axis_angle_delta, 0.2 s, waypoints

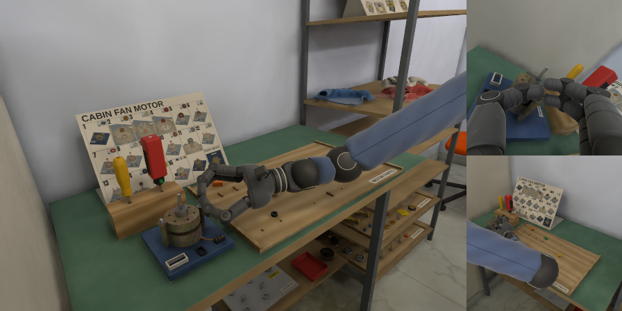R 714 35 108, 36 93 -5, 77 -27 57, 0, tips 0 -11 159, 15 7 159, -15 9 159. Base. Camera 193 267 445, 78 -50 -39, -56 -82 -7

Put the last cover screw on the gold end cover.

position: 0.0 0.0 -0.1; rotation: -0.40 0.87 -0.28 0.8; thumb: 0.0 0.1 -0.1; index: 0.0 0.0 0.0; middle: 0.0 -0.2 -0.1
base: 0.0 0.0 0.0
